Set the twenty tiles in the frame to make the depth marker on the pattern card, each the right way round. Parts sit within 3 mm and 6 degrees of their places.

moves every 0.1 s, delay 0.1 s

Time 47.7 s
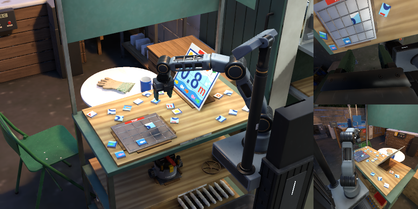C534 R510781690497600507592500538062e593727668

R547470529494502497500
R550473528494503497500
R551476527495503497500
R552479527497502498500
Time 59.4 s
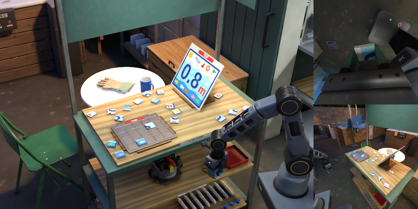C534 R568826594500600500576500565045e632721588

B520497500
B534497504
B546498514
B555499516
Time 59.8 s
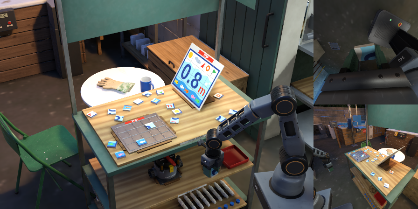C534 R561826596500600500578500563045e624721588

B561500516
R499500500 B562500514
B558501512
B550501510
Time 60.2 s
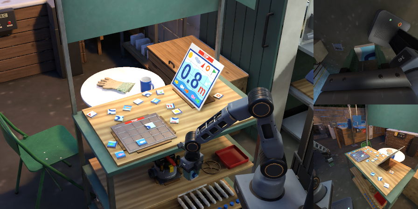C534 R537826591500600500577500564045e600721584

B539501509
B525501507
B511501506
B504501499
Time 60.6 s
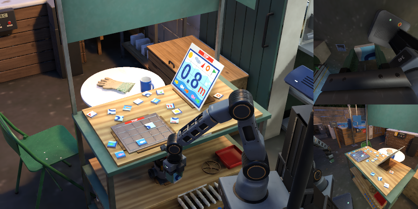C534 R519827588500600500576500565045e584721581

B504501487
B507501476
B510501468
B513500461
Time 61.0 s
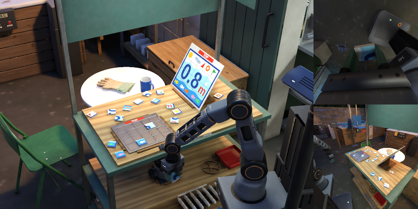C534 R518826590500600500578500563045e582721582

R500500501 B517500454
B519500448
B521500442
B523499435
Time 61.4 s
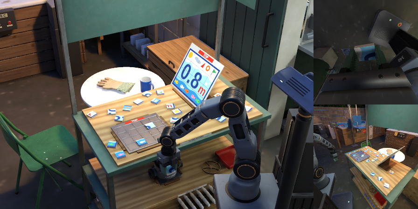C534 R513826603500600500585500552045e575721586

B526499429
B528499425
R500500501 B529499422
B530498417
